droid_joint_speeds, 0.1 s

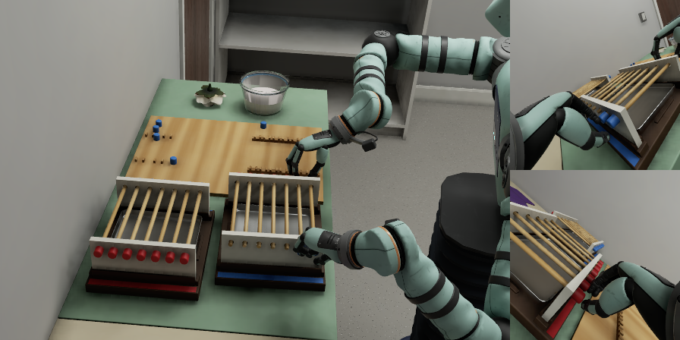R joints 98 24 -77 101 63 -88 119, 504 139 90, 18 23 -96, 94 26 23, 13, tips 13 26 105, 18 50 105, 6 53 105. L joints 8 40 39 121 102 -95 32, 442 400 93, 28 -38 -88, -94 8 -33, 10, tips 13 -22 105, 13 -53 105, 5 -37 62. Torso joints 195. Base. Camera 337 1357 890, 18 -82 -54, -97 -25 4

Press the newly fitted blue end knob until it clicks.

[0.01, -0.05, 0.00, -0.01, 0.01, -0.04, 0.04, 0.82, 0.000, 0.000, 0.000, 0.010, 0.008, 0.000, 0.000, 0.000, 0.000, 0.00, -0.02, -0.02, 0.01, -0.03, 0.01, -0.01, 0.85, 0.000, 0.000, 0.000, -0.003, -0.016, 0.000, 0.000, 0.000, 0.000, 0.000, 0.000, 0.000, 0.00]
